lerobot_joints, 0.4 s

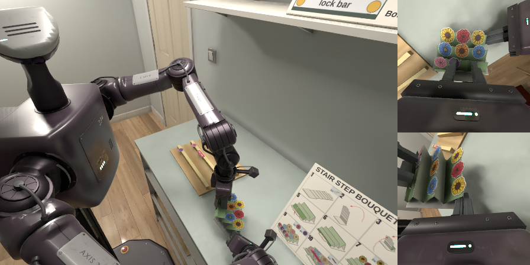R joints 69 35 -99 62 -44 51 68, 526 -81 48, -19 84 -51, 77 -19 -61, 0. L joints 103 6 -111 83 -71 14 -26, 496 -19 148, 3 -1 -100, -23 -97 1, 34. Torso joints 786. Base. Camera 416 -489 787, 0 81 -59, 100 -3 -4
{"right_j1.pos": 69.5, "right_j2.pos": 35.3, "right_j3.pos": -98.8, "right_j4.pos": 62.4, "right_j5.pos": -43.6, "right_j6.pos": 51.4, "right_j7.pos": 68.3, "right_grip.pos": 0, "left_j1.pos": 103.5, "left_j2.pos": 6.2, "left_j3.pos": -110.8, "left_j4.pos": 83.5, "left_j5.pos": -70.9, "left_j6.pos": 13.9, "left_j7.pos": -25.9, "left_grip.pos": 30, "t1.pos": 785.8, "forward.pos": 0.0, "left.pos": 0.0, "turn_left.pos": 0.0}

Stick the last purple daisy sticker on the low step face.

{"right_j1.pos": 69.4, "right_j2.pos": 35.3, "right_j3.pos": -98.7, "right_j4.pos": 62.5, "right_j5.pos": -43.5, "right_j6.pos": 51.3, "right_j7.pos": 68.4, "right_grip.pos": 0, "left_j1.pos": 104.4, "left_j2.pos": 7.7, "left_j3.pos": -110.5, "left_j4.pos": 84.4, "left_j5.pos": -71.6, "left_j6.pos": 14.4, "left_j7.pos": -26.1, "left_grip.pos": 34, "t1.pos": 785.9, "forward.pos": 0.0, "left.pos": 0.0, "turn_left.pos": 0.0}
